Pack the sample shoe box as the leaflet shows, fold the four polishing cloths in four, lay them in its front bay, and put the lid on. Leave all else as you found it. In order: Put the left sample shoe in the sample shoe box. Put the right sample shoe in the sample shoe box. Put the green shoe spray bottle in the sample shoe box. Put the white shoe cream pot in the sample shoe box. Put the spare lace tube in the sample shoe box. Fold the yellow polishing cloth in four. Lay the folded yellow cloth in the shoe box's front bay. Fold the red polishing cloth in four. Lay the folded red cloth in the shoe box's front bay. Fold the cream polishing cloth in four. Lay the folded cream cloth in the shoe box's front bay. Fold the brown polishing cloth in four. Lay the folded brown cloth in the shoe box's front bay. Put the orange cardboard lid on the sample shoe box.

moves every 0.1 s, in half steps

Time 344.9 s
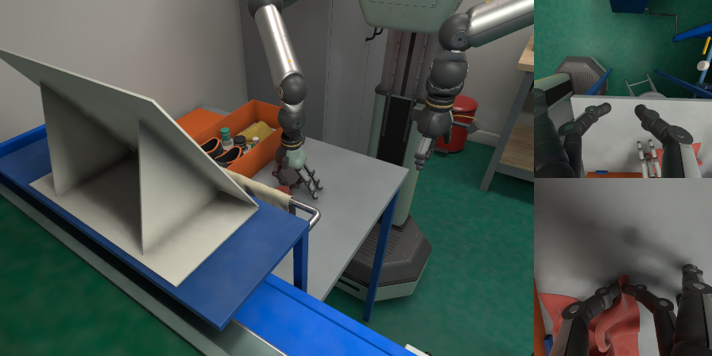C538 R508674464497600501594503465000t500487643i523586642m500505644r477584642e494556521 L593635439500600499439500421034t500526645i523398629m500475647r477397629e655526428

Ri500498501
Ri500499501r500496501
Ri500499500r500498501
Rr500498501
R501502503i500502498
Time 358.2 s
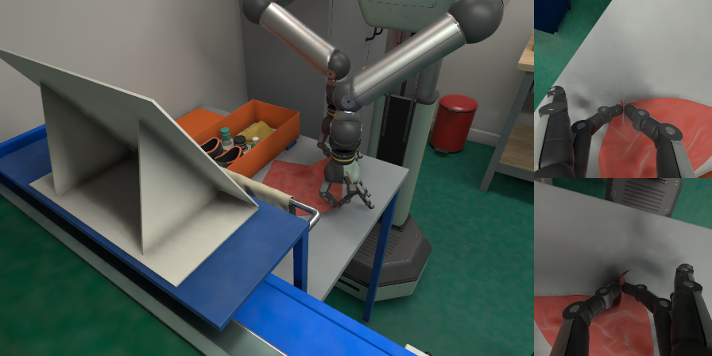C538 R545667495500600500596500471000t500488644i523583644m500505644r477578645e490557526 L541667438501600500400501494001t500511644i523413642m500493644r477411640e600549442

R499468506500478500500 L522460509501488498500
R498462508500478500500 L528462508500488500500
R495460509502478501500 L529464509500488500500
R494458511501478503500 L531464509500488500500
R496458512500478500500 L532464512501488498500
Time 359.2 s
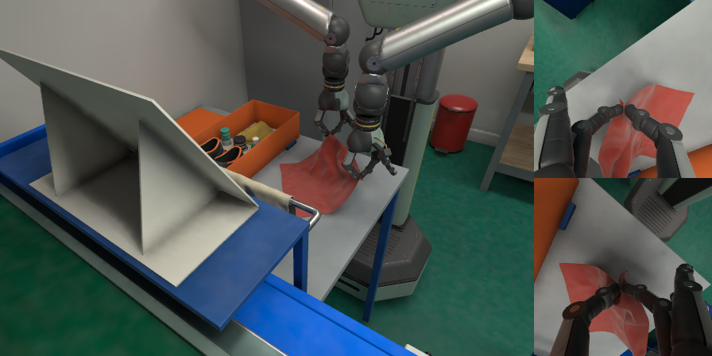C538 R542647499500600499599500513000t500488644i523583644m500505644r477578645e484540529 L555647443501600500405500470001t500511644i523413642m500493645r477411640e617536432

R494464508502480501500 L528464519503484499500
R494464508502480501500t500507498 L528464519501484498500
R493464510500478500500 L530462520501486498500
R493464510500478500500 L529464522500486500500
R495464509500478500500 L526464523500484500500
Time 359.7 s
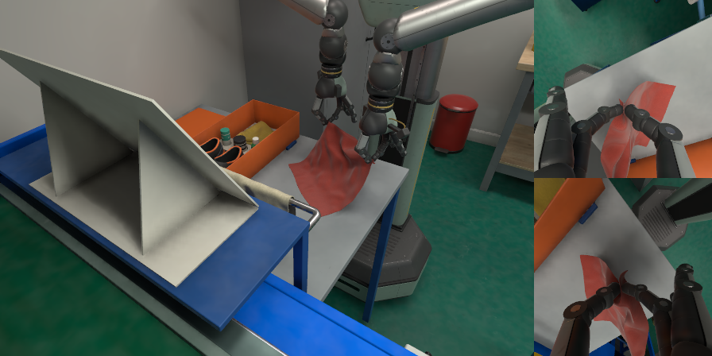C538 R539637501500600500594500533000t500488644i523583644m500505644r477578645e482532532 L563637448501600500410501457001t500511644i523413642m500493645r477411640e625531430

R496464507500478500500m500492497 L526464523500484500500
R495466509500478500500e497468510 L526466523501486498500e515478501
R496466507500480500500 L526466525501486498500
R498466508502480501500t500507497 L525466526501486498500
R498464508500482500500 L526464527500484500500
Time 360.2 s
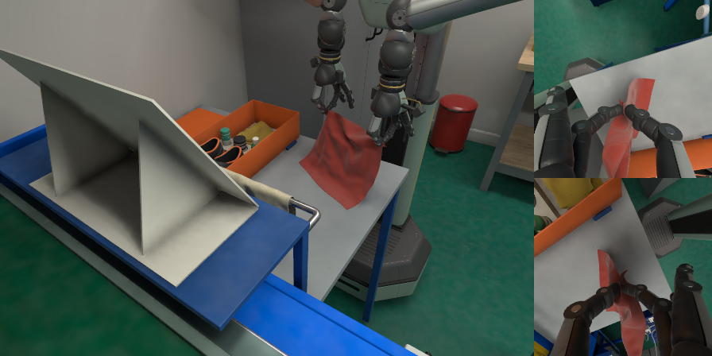C538 R538628503500600500586500552000t500488644i523583644m500505644r477578645e481524536 L570628454501600500417501444001t500511644i523413641m500493645r477411640e631526429

R498464508500482500500 L525464526500484500500e515476501
R498464508500482500500 L525464526501486498500e509462505
R499464506500480500500 L525466529501486498500e508462506
R500468509500480500500e502470510 L525466531500484500500e512472506
R500470509500482500500e508458511 L526468532500484500500
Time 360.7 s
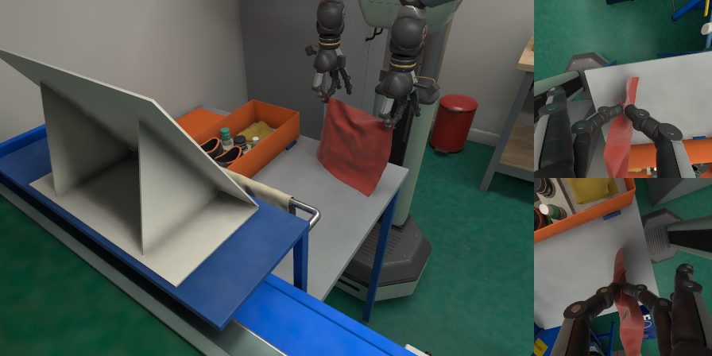C538 R537619504500600500575500566000t500488644i523583644m500505644r477578645e480517540 L576619462501600500427501432000t500511644i523413641m500493645r477411640e635517430

R502470510500482500500e507458513 L526470532500486500500
R502472510500482500500e503470511 L525474534501486498500e508480506
R502476510500482500500 L524478535501484498500e505466507
R504482513500484500500 L522482536500486500500e502468510
R505486516500488500500 L522484536500488500500e501482507
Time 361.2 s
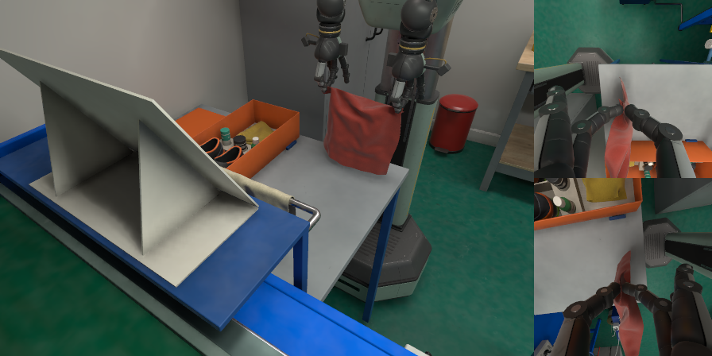C538 R538612507500600500563500578000t500488644i523583644m500505644r477578645e481509543 L583612470500600500437500422000t500511644i523413641m500493645r477411640e637510432

R506488514500490500500 L520486531501490498500e501490503
R505490512500492500500 L515492524501492498500
R503494506500494500500 L509496514
L503498506500498500500
hold
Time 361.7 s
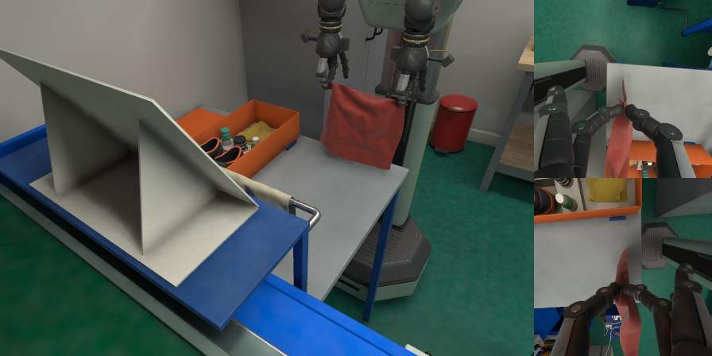C538 R538610509500600500558500582000t500488644i523583644m500505644r477578645e481507544 L586610475501600501442501419000t500511644i523413641m500493645r477411640e637509433

L501498503
hold
hold
hold
hold
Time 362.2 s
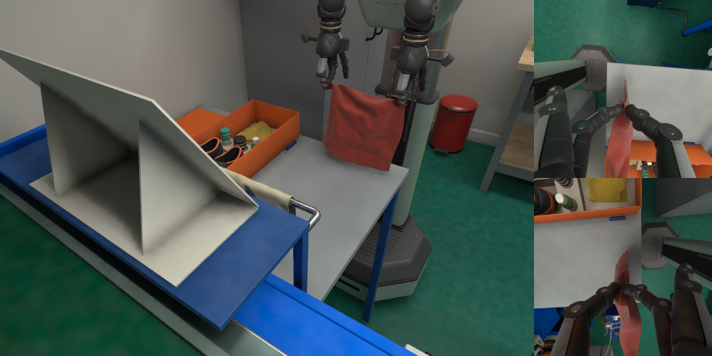C538 R538610509500600500558500582000t500488644i523583644m500505644r477578645e481507544 L586610475501600501442501419000t500511644i523413641m500493645r477411640e637508433

hold
L501500503
hold
hold
hold
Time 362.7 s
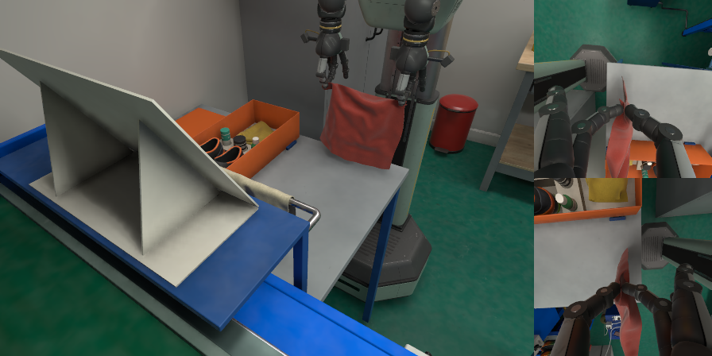C538 R538610509500600500558500582000t500488644i523583644m500505644r477578645e481507544 L586610475501600501442501419000t500511644i523413641m500493645r477411640e637509433

hold
hold
L501498503
hold
hold
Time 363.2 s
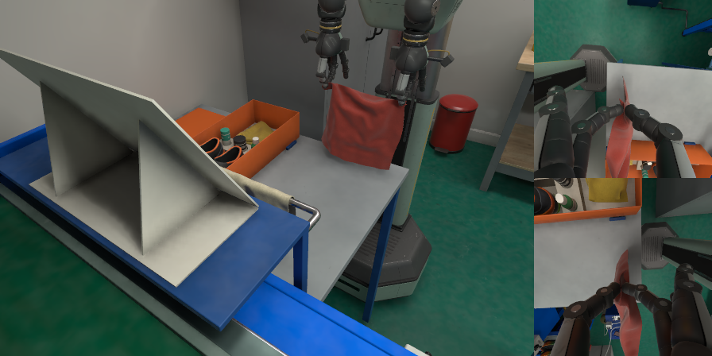C538 R538610509500600500558500582000t500488644i523583644m500505644r477578645e481507544 L586610476501600501442501419000t500511644i523413641m500493645r477411640e637509433

R501508503 L501508503
R502518501 L500516500
R501526498 L498522499499500502500
R497528496499502502500 L496524495
R492522489 L491520486
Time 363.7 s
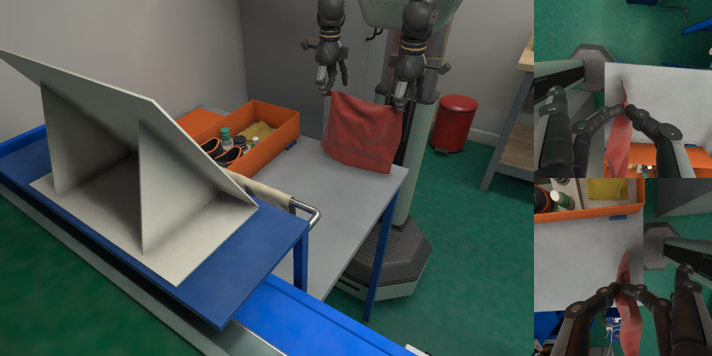C538 R538616508500600500558501581000t500488644i523583644m500505644r477578645e481511542 L585616474500600500442500419000t500511644i523413641m500493645r477411640e635512432

R486514479500500500500 L484514478
R479508471 L479508471499500502500
R475508466 L475508466
R475510466 L474510464
R476514467 L476514467e494506499
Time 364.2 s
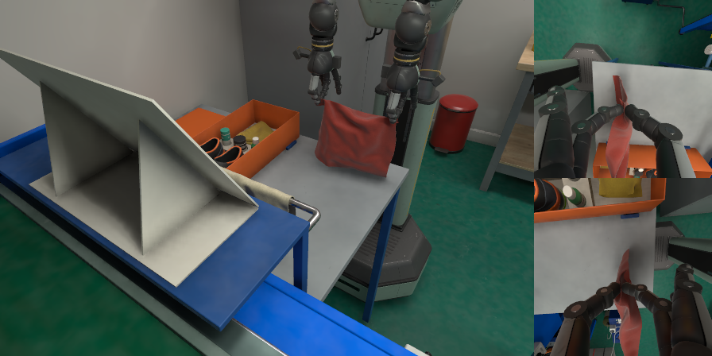C538 R531619499500600500558500581000t500488644i523583644m500505644r477578645e480514541 L578619465500600500442500419000t500511644i523413641m500493645r477411640e635515431

R478516468 L477516470
R479518471e507508486 L479518471
R481520472 L481520472
R481520472 L481522472
R480522474 L481522472
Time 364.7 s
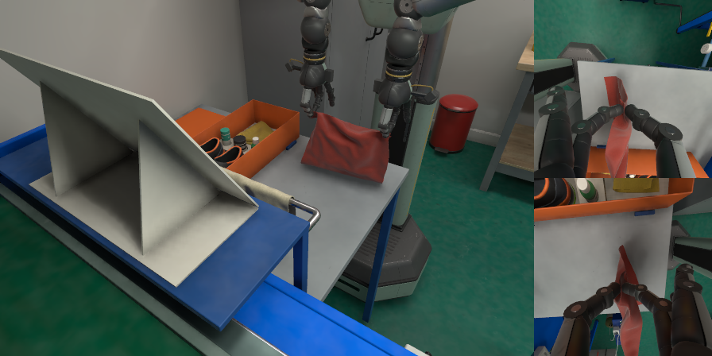C538 R525625490500600500558500581000t500488644i523583644m500505644r477578645e481517538 L572625457500600500442500419000t500511644i523413641m500493645r477411640e632518430

R482524475 L482524475
R482526475 L483526476
R482528475 L482526475
R482526475 L482526475
R483526476 L482526475
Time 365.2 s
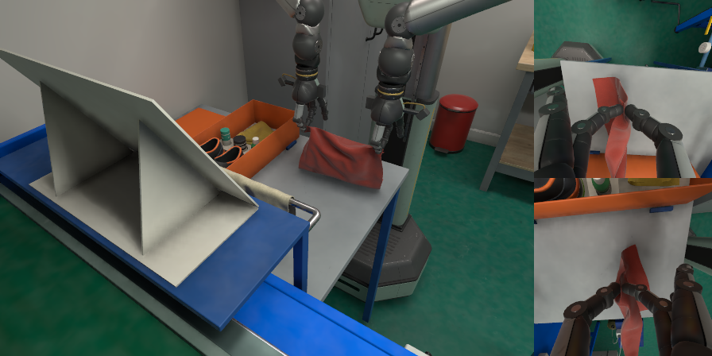C538 R520633483500600500558500581000t500488644i523583644m500505644r477578645e482523535 L567632449500600500442500419000t500511644i523413641m500493645r477411640e628523430

R483526476 L482528475
R483526476 L483528476
R482526475 L483526477
R483526477 L483526477
R483526480 L484524478
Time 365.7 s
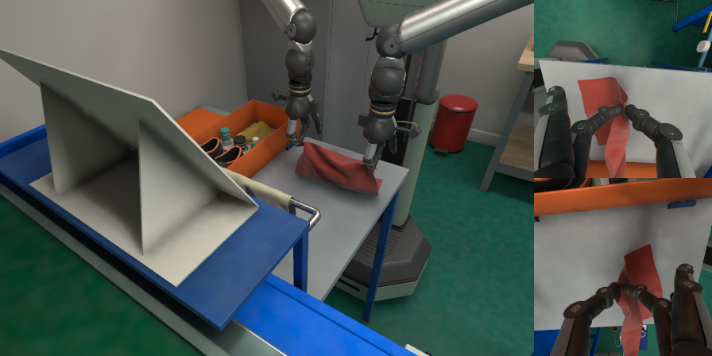C538 R515641476500600500558500581000t500488644i523583644m500505644r477578645e484528531 L562640442500600500442500419000t500511644i523413641m500493645r477411640e624529431

R485522481 L487522482
R492516485 L490516486e485508503
R494510490 L492512489e484504505
R497504496
hold
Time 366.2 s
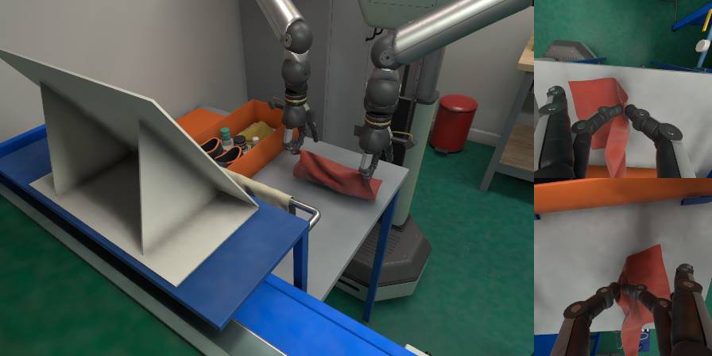C538 R513645472500600500558500581000t500488644i523583644m500505644r477578645e485531529 L559644439500600500442500419000t500511644i523413641m500493645r477411640e621531431

hold
hold
hold
R500500500
R497506494 L501500498500498500500
R494512486500496500500 L500500496500496500500
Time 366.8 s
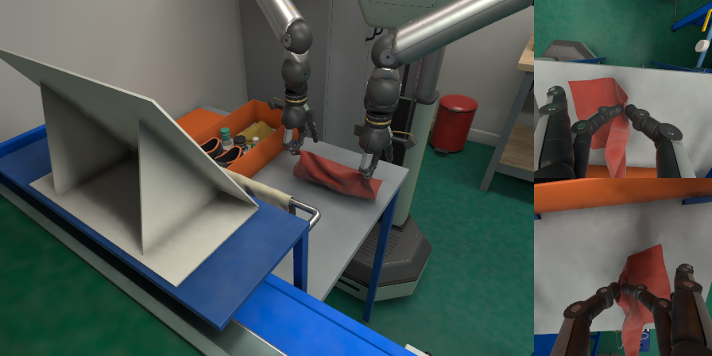C538 R512645472500600500558501581000t500488644i523583644m500505644r477578645e485532528 L559644439500600500442500418000t500511644i523413641m500493645r477411640e621531431

R491518477500494500500 L500500496500494500500
R490524472500494500500 L500502496499494502500
R488528471500492500500e524516472 L500502496499492502500
R490528472500492500500 L500502496500492500500
R493524478500492500500 L499504497500492500500
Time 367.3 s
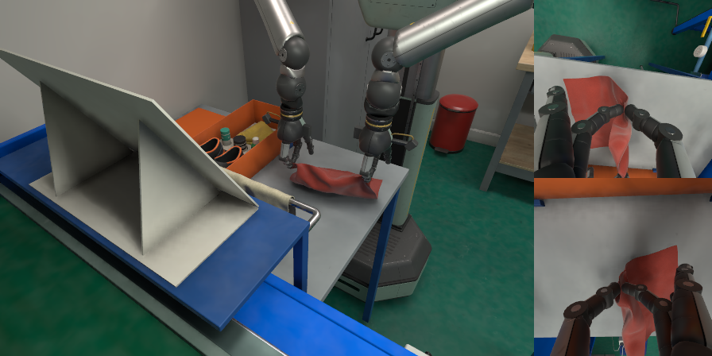C538 R509652464500600500552500585000t500488644i523583644m500506644r477578645e490536522 L559645437500600500448500415000t500511644i523413641m500493645r477411640e621532431

R494520486500490500500 L500504500500490500500
R497514492500490500500 L501502503500490500500
R499510497500492500500 L503502504500492500500
R503506504501496498500 L506504510504494497500
R507502513504498497500 L512504520505496496500t500494498
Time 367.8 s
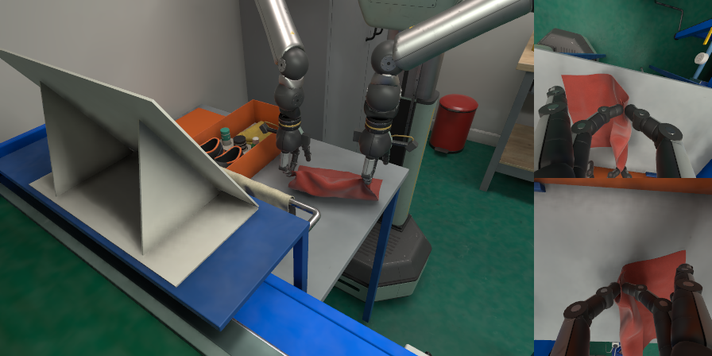C538 R508657462501600501546499589000t500488644i523583644m500506644r477578645e493539520 L559646437500600501455501411000t500511644i523413641m500493645r477411640e621534431

R509500521506496497500 L517504532505498496500
R513500527506496497500 L523504539505498496500
R513500527505498496500 L524506540506498497500
R513502527505498496500 L523508539506498497500t500493498
R514504525507498495500 L519510537507498495500
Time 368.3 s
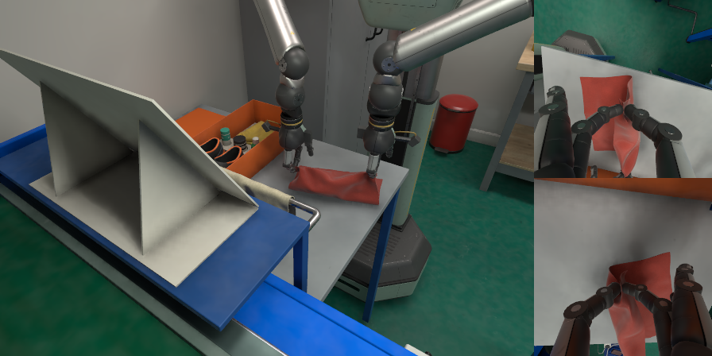C538 R511657468504600506543492590000t500488644i523583644m500506645r477578645e492539521 L565648447504600506457507410000t500511644i523413641m500493645r477411640e623536430

R510506523507500495500 L518510534507498495500m500509496
R509508521507500495500 L517514532507500495500
R509510523507500495500 L516516531507500495500m500510496
R511512522507500495500 L513518532508500493500t500493497
R509512521507500495500 L514520530508500493500
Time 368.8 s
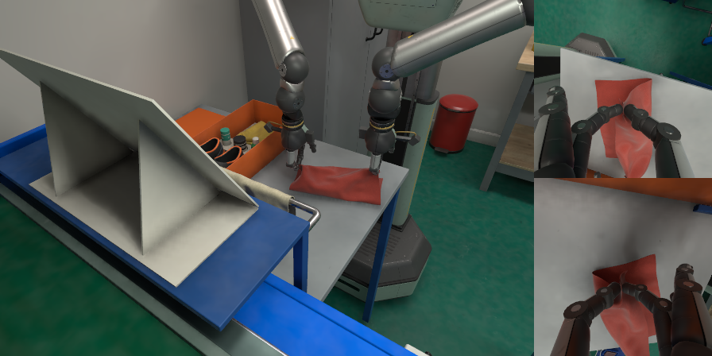C538 R514660474509599513542484589000t500488644i523583644m500506645r477578645e491541521 L569653455509599513458516411000t500510644i523413641m500492645r477411640e622540431

R508510520508500493500 L515520528507500495500
R508512520510500494500 L513522527507500495500
R509514518509500496500e508528497 L511524526509500496500
R509512518507500495500e504530497 L510526523510500494500
R509514518508500493500 L511528522508500493500e482520509
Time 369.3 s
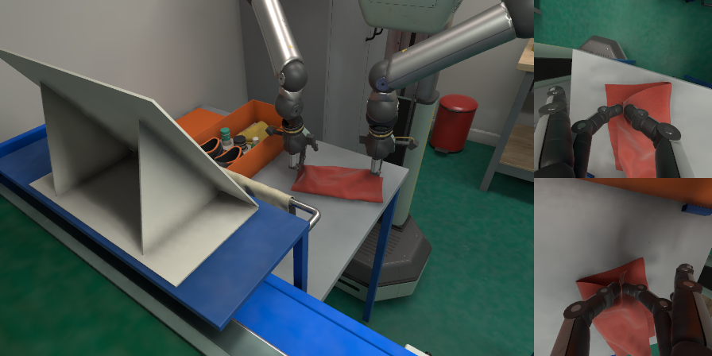C538 R516664478515597521541474587000t500488644i523583644m500506645r477578645e492546521 L572660462515597521459526412000t500510644i523413641m500492645r477411640e619546432

R509514518508500493500 L509528521507500495500e482520509
R509514518 L508526520
R507514517503500499500 L510526516503500499500
R506510514 L508520511
R504506509 L505512507
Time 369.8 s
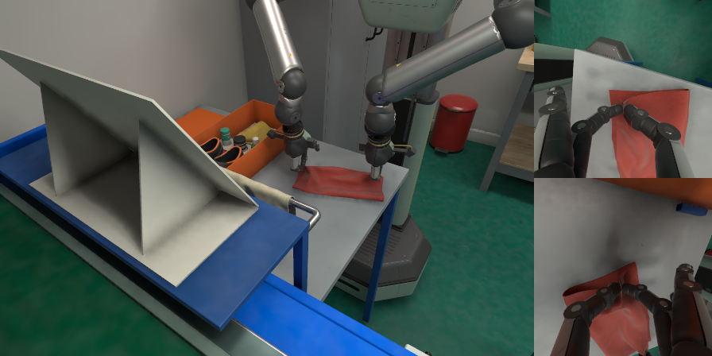C538 R518668482518595526540469586000t500488644i523583644m500506645r477578645e493550521 L574667466518595525460530414000t500510644i523413641m500492645r477411640e617551433

L503506504
hold
R501498503
hold
hold
R501504503498494499500 L503502506499494497500
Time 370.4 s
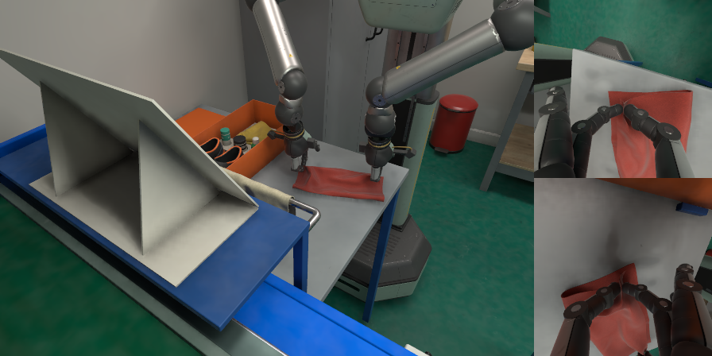C538 R518668483518595526540469586000t500488644i523583644m500506645r477578645e493550521 L575668467517595525460530413000t500510644i523413641m500492645r477411640e617552433

R503508504497488496500 L503506511497490496500
R503510504497486496500 L504508513497488496500
R503508504496488498500 L506508514497488496500
R503504504496494498500
R501500503498498499500 L503500504498498499500
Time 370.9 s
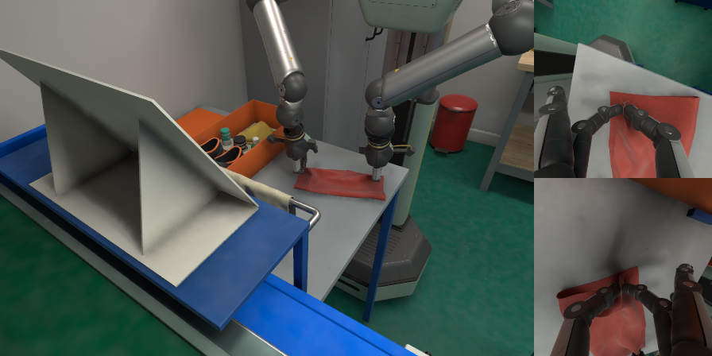C538 R519671483518595525531471590000t500488644i523583644m500506645r477578645e493551521 L575670469518595525469530410000t500510644i523413641m500492645r477411640e617554434

hold
hold
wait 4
Ri500505497 L502500501i500497498
Rt500505498i500511493m500495498r500506497 Lt500495498i500496497m500507497r500497498
Rt500501500i500516488m500502501r500516490 Lt500500499i500492494m500501500r500494496
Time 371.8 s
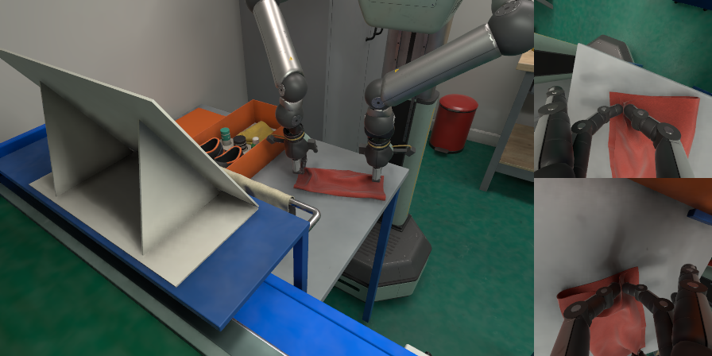C538 R519671483518595525531471591000t500488644i523589640m500506645r477581644e493551521 L575670469518595525469529409000t500510644i523412641m500492645r477410639e617554434

Rt500498501i500511492m500506502r500517489 Lt500503501i500486489m500496501r500488491
Ri500507495m500507502r500513491 L501500503t500504501i500487490m500495501
Ri500505496r500510493 Lm500495501
Rt500498500 Li500493494
Rt500497500i500505495m500503500r500505496 Lt500503500i500496496m500497500r500496496
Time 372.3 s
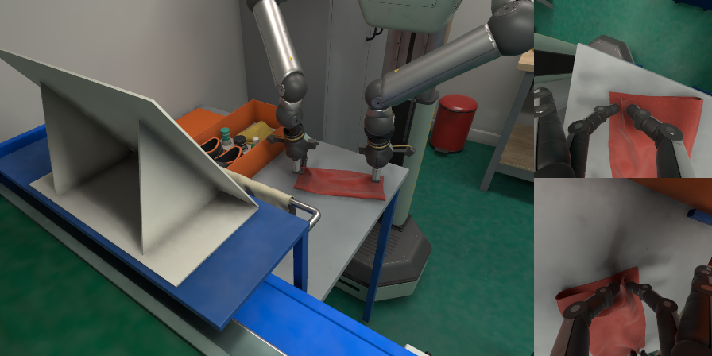C538 R519671483518595525531471591009t500486645i523598633m500513647r477600631e493551521 L575670469518595525469529409009t500514645i523401632m500487647r477401632e617554434

Rt500498500i500505496m500501500r500503497 Lt500502500i500496496m500499500
R503500504t500496500m500504500 Lt500504500m500496500r500496496
Rm500503500 L501498503502498501500m500497500r500496496
hold
L502498501500500500500
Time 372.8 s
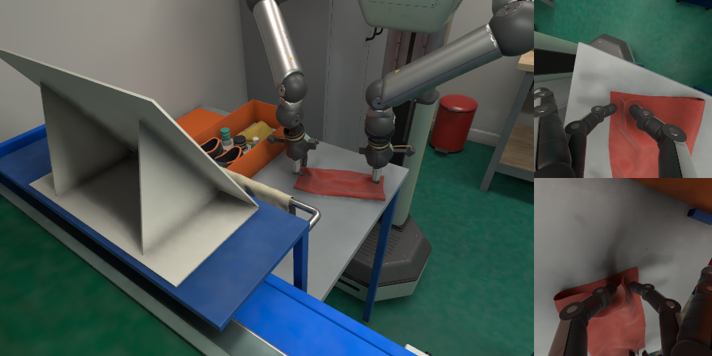C538 R519671483518595525531471591017t500482645i523603629m500516647r477602629e493551521 L575670469518595526470530409017t500518645i523402633m500484647r477401632e618554434

Rt500497500m500502500 L501500503t500503500m500498500
Rt500498500 L503500504t500502500
R501498503t500496500m500504500 Lt500504500m500496500
R500496504t500499500m500501500 L503496504t500502500m500499500
R502490505t500496500m500504500 L502492505499500502500t500506500m500496500
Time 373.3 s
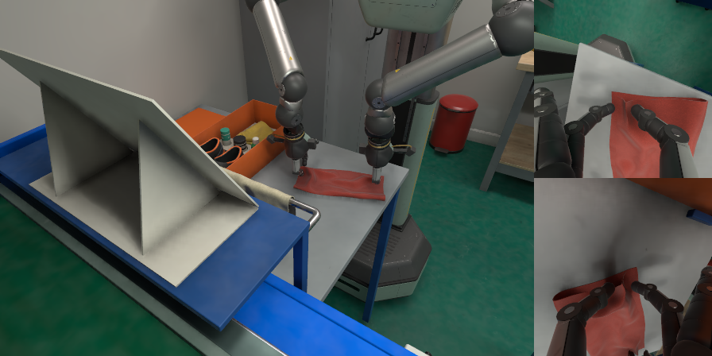C538 R519671484518595525531471591023t500479645i523603629m500519647r477602629e493551521 L576670470518595525470530409023t500521645i523402633m500481647r477401632e617554434

R503484506496500503500t500499500m500501500 L503484506496500503500t500503500m500499500
R505476507495502504500t500496500m500504500 L503474506494500503500t500504500m500496500
R504468509493504505500 L504468505493502505500
R506464505492504507500t500497500m500503500 L505466503492506507500
R507466504491506509500 L507466499491508509500
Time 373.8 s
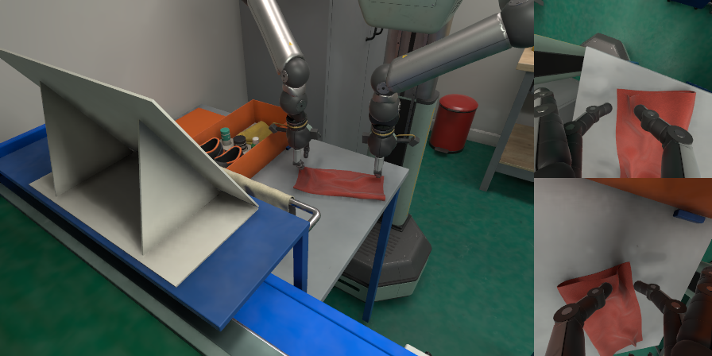C538 R520663485513597519535478591031t500475645i523603629m500524647r477602629e488546525 L576663470513597519465522409031t500525645i523402633m500477647r477401632e621550432

R509466500491506509500 L508466493491508509500
R512466499491508509500t500499500 L512466490491506509500t500501500m500499500
R513466498492506507500 L511466488492506507500e515466492
R511470497493506505500 L511470488493506505500e514470494
R508476497495504506500 L510476489494504503500
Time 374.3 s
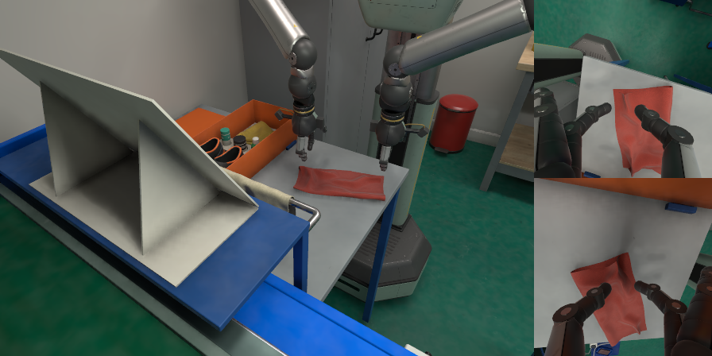C538 R522655484507599510542488590033t500474645i523603629m500524647r477602629e485540528 L579654467507599510459513410033t500526645i523402633m500476647r477401632e626542430

R507482499495504504500 L506482492495504504500
R506490501 L504490497
hold
hold
hold
R502498501499504502500t500499500m500501500 L504498497
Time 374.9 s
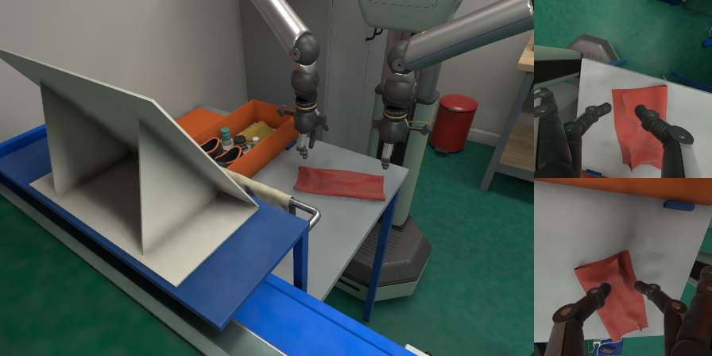C538 R523653483506599509543489590033t500474645i523603629m500524647r477602629e485539529 L579653466506599509457511410033t500526645i523402633m500476647r477401632e628540429

R507496499499510502500 L508494493497500501500
R511494497499516502500t500497500m500503500 L512492490497502501500
R512492495498522504500t500499500m500501500 L513490489496504503500
R514492494498526504500t500496500m500504500 L515488483496504503500
R514494494496528503500t500499500m500501500 L516486481496502503500
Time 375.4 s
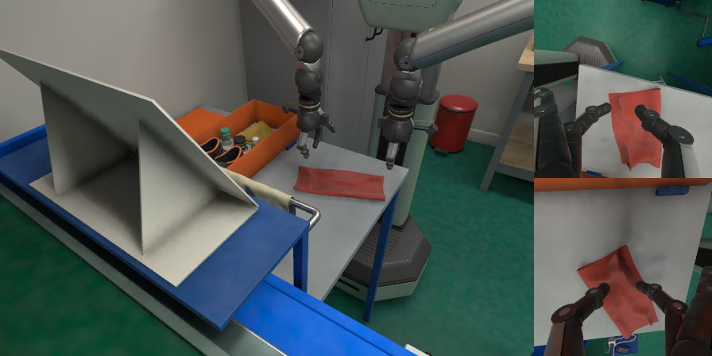C538 R525652482505600506558492581037t500472645i523603629m500526647r477602629e485539528 L582651462505600507455508411033t500526645i523402633m500476647r477401632e632538428

R514494494496528503500t500496500m500504500 L516486481496502503500
R517494493498528504500t500499500m500501500 L516486481496504503500
R517496493498528504500t500496500m500504500 L516486481496504503500
R515496492497528505500t500499500m500501500 L515484481496504503500
R515496492497530505500t500496500m500504500 L514484482495504502500
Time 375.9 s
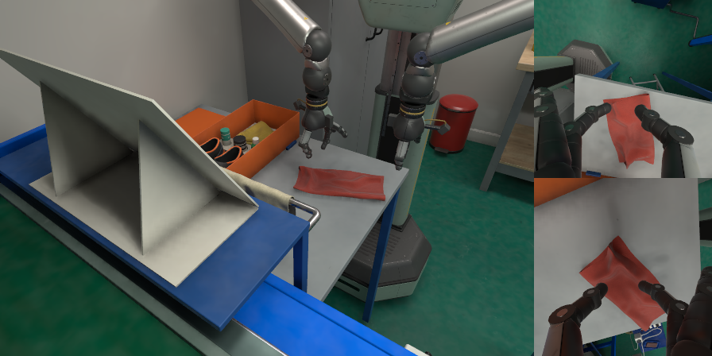C538 R529651479503600503578496563044t500468645i523603629m500530647r477602629e486541527 L586647456502600503452504412033t500526645i523402633m500476647r477401632e640535427

R517498493496530503500t500499500m500501500e512504486 L514484482495504502500
R517498493496528503500t500496500m500504500 L512482481496504503500
R518498491498528504500t500499500m500501500 L510482480496504503500
R518500491499528502500t500496500m500504500 L512484481497504501500
R516500490499528502500t500499500m500501500 L510482480497504501500
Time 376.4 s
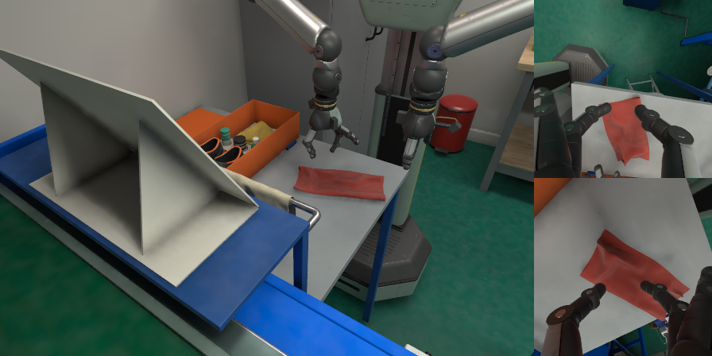C538 R534651476500600501592499539050t500466645i523603629m500533647r477602629e489543523 L589643451500600500449500414033t500526645i523402633m500476647r477401632e646531427

R515502492500530500500t500495500m500504500 L508482480500504500500
R518502491498530499500t500499500m500501500 L508482480500506500500
R518502491498528499500t500496500m500504500 L507482481500506500500
R517504493500528500500t500499500m500501500 L507480481500504500500
R518506491500528500500t500495500m500504500 L507480481500504500500
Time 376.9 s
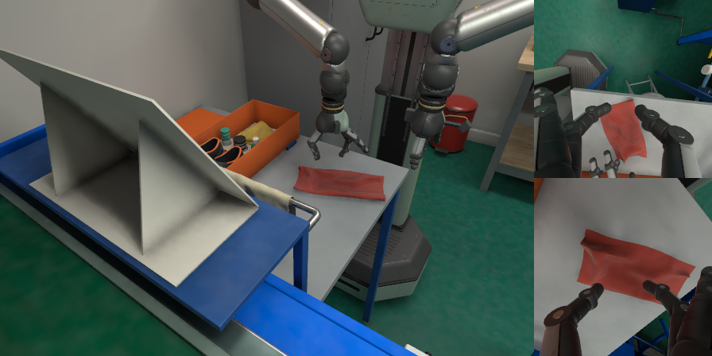C538 R538652473501600500599499512057t500462645i523603629m500537647r477602629e492547521 L592638445500600500445500416033t500526645i523402633m500476647r477401632e652528427

R519506490500530500500t500498500m500501500 L507480479500506500500
R518508491500530500500t500495500m500504500 L505478478498506499500
R518510491498528499500t500499500m500501500 L504478479498506499500e510482503
R518508491498526499500t500496500m500504500 L503480481500504500500e507484504
R515508492501524498500t500498500m500502500 L503482486500504500500
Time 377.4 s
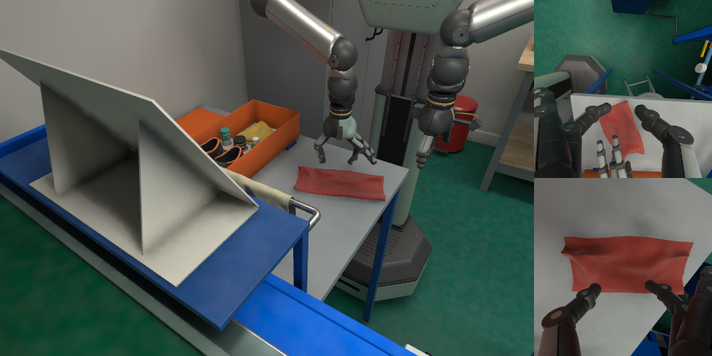C538 R544655470501600500599499485064t500459645i523603629m500540647r477602629e496552518 L593633438500600500441500419033t500526645i523402633m500476647r477401632e656524428

R512506495500518500500t500495500m500505500 L504486488
R508504497498512499500t500493500m500507500 L502490492500502500500
R504500500498506499500t500490500m500510500
Rt500490500m500509500 L499496502
hold
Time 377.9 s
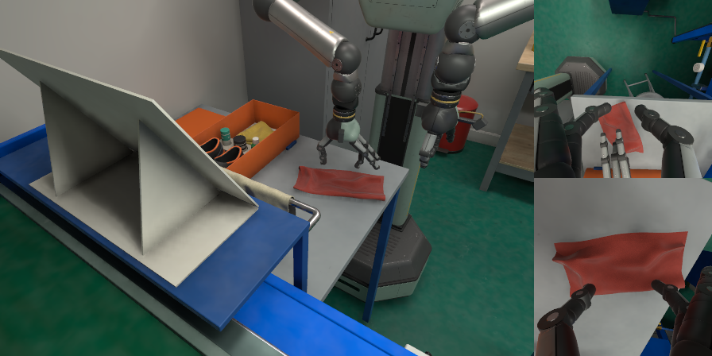C538 R546656468501600500597499475084t500449645i523603629m500550647r477602629e498554517 L593631436500600500439500420033t500526645i523402633m500476647r477401632e657523428

hold
hold
Rt500496500i500496503m500504500r500496503
Rt500489501i500487510m500510501r500487510
Rt500484501i500478514m500517500r500478515
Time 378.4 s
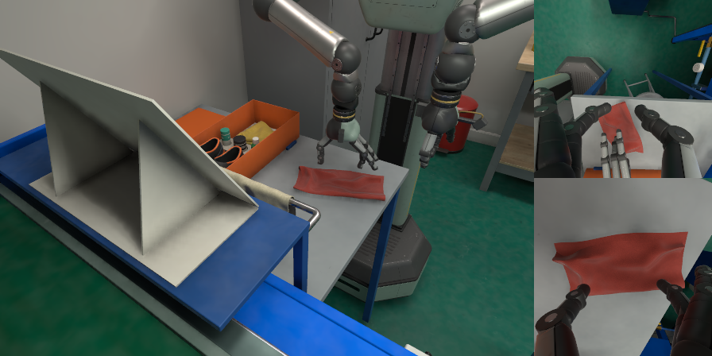C538 R546656468501600500597498475103t500439646i523595635m500560648r477595635e498554517 L594631436500600500440500420033t500526645i523402633m500476647r477401632e657523428

Rt500486500i500477513m500516499r500476514
Ri500483509m500511499r500483509
Rt500493498
Rt500495499
hold
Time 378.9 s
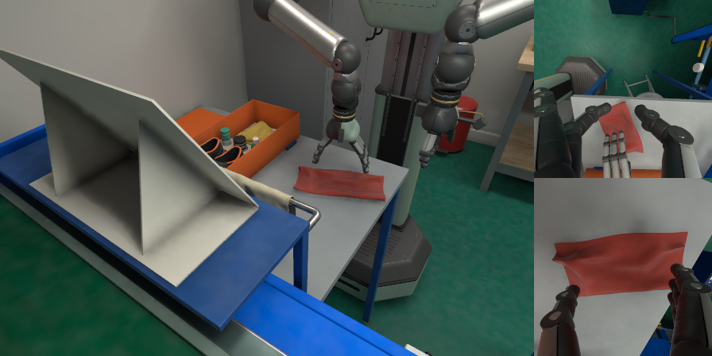C538 R546656468502600500597498475126t500425645i523574647m500574647r477575646e498554517 L594631436500600500440500420033t500526645i523402633m500476647r477401632e657523428

Rt500499500i500498500m500498500r500498501
R501502503
R501506503t500502500r500498500
R499508502t500503500i500499500m500499500r500498500
R499510502t500504501m500498500e504500497
R500514504t500501500m500499500
